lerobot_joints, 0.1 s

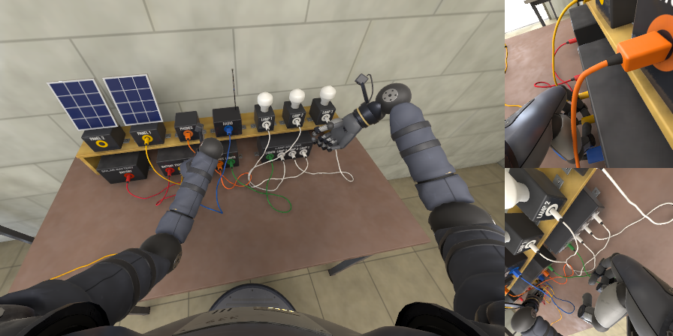R joints 44 37 -26 83 86 -95 97, 561 -181 233, -17 95 -26, 28 -20 -94, 7, tips 18 31 106, 18 63 108, 6 44 74, -10 41 66, -21 39 59. L joints 28 0 -18 75 -27 -103 126, 586 228 25, 38 -2 -93, 30 -94 14, 0, tips 14 -38 104, 18 -58 108, 6 -45 63, -10 -43 56, -22 -42 51. Torso joints 773. Base. Head 0 53. Camera 120 1 657, 61 0 -79, 0 -100 0
{"right_j1.pos": 44.4, "right_j2.pos": 37.5, "right_j3.pos": -25.8, "right_j4.pos": 82.8, "right_j5.pos": 85.6, "right_j6.pos": -95.0, "right_j7.pos": 97.1, "right_grip.pos": 7, "right_thumb_x.pos": 18.0, "right_thumb_y.pos": 31.5, "right_thumb_z.pos": 106.1, "right_index_x.pos": 17.7, "right_index_y.pos": 63.1, "right_index_z.pos": 107.7, "right_middle_x.pos": 6.4, "right_middle_y.pos": 43.9, "right_middle_z.pos": 74.3, "right_ring_x.pos": -9.9, "right_ring_y.pos": 40.6, "right_ring_z.pos": 65.5, "right_little_x.pos": -21.4, "right_little_y.pos": 39.0, "right_little_z.pos": 59.5, "left_j1.pos": 27.6, "left_j2.pos": -0.4, "left_j3.pos": -17.5, "left_j4.pos": 75.2, "left_j5.pos": -27.4, "left_j6.pos": -102.8, "left_j7.pos": 125.7, "left_grip.pos": 0, "left_thumb_x.pos": 14.4, "left_thumb_y.pos": -37.7, "left_thumb_z.pos": 104.1, "left_index_x.pos": 18.4, "left_index_y.pos": -58.1, "left_index_z.pos": 108.0, "left_middle_x.pos": 6.2, "left_middle_y.pos": -44.8, "left_middle_z.pos": 62.9, "left_ring_x.pos": -9.9, "left_ring_y.pos": -42.8, "left_ring_z.pos": 55.7, "left_little_x.pos": -21.8, "left_little_y.pos": -41.6, "left_little_z.pos": 50.9, "t1.pos": 773.1, "forward.pos": 0.0, "left.pos": 0.0, "turn_left.pos": 0.0, "pan.pos": 0.0, "tilt.pos": 52.7}

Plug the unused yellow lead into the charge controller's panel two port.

{"right_j1.pos": 44.8, "right_j2.pos": 37.1, "right_j3.pos": -26.1, "right_j4.pos": 81.7, "right_j5.pos": 85.4, "right_j6.pos": -95.1, "right_j7.pos": 96.6, "right_grip.pos": 8, "right_thumb_x.pos": 18.1, "right_thumb_y.pos": 31.4, "right_thumb_z.pos": 106.1, "right_index_x.pos": 17.9, "right_index_y.pos": 62.9, "right_index_z.pos": 108.4, "right_middle_x.pos": 6.3, "right_middle_y.pos": 44.1, "right_middle_z.pos": 74.5, "right_ring_x.pos": -9.9, "right_ring_y.pos": 40.6, "right_ring_z.pos": 65.7, "right_little_x.pos": -20.8, "right_little_y.pos": 39.2, "right_little_z.pos": 59.2, "left_j1.pos": 28.2, "left_j2.pos": -0.5, "left_j3.pos": -17.5, "left_j4.pos": 74.6, "left_j5.pos": -27.3, "left_j6.pos": -102.4, "left_j7.pos": 125.2, "left_grip.pos": 0, "left_thumb_x.pos": 20.2, "left_thumb_y.pos": -55.9, "left_thumb_z.pos": 92.4, "left_index_x.pos": 22.9, "left_index_y.pos": -35.8, "left_index_z.pos": 93.5, "left_middle_x.pos": 6.2, "left_middle_y.pos": -44.8, "left_middle_z.pos": 62.9, "left_ring_x.pos": -10.0, "left_ring_y.pos": -43.1, "left_ring_z.pos": 55.6, "left_little_x.pos": -21.4, "left_little_y.pos": -41.6, "left_little_z.pos": 50.8, "t1.pos": 773.1, "forward.pos": 0.1, "left.pos": 0.0, "turn_left.pos": 0.0, "pan.pos": 0.0, "tilt.pos": 52.7}
